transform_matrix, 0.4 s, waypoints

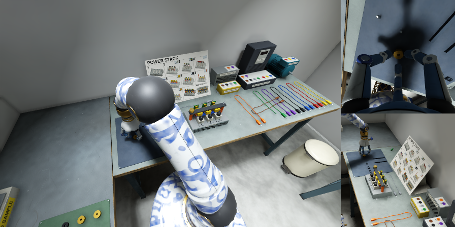R 457 242 37, 0 1 -100, 11 -99 -1, 33, tips 0 -24 146, 21 12 146, -21 12 147. Base. Camera 16 135 689, 64 -13 -76, -20 -98 0
matrix: 0.994 0.106 -0.002 0.457 0.106 -0.994 0.007 0.242 -0.001 -0.007 -1.000 0.037; gripper: 0.033; thumb: 0.000 -0.024 0.146; index: 0.021 0.012 0.146; middle: -0.021 0.012 0.147
base: 0.000 0.000 0.000

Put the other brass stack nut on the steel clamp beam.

matrix: 0.994 0.106 -0.002 0.459 0.106 -0.994 0.007 0.243 -0.001 -0.007 -1.000 0.019; gripper: 0.034; thumb: 0.000 -0.025 0.146; index: 0.022 0.012 0.146; middle: -0.022 0.012 0.147
